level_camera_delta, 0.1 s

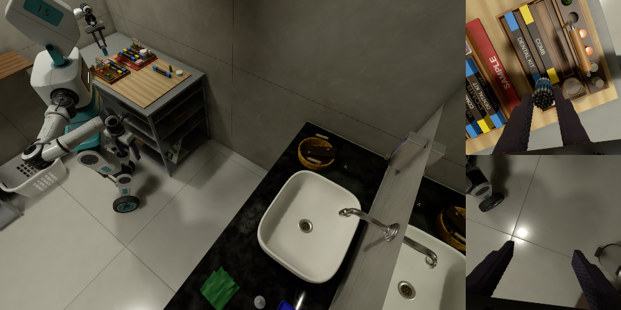R -503 974 723, 0 100 0, 92 0 -39, 87. L -972 983 1749, 0 100 1, -78 1 -63, 31. Base. Camera 2007, 1 80 60, 100 -1 0

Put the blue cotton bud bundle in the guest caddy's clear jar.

R500500500 L443505494500500500498 B500500500
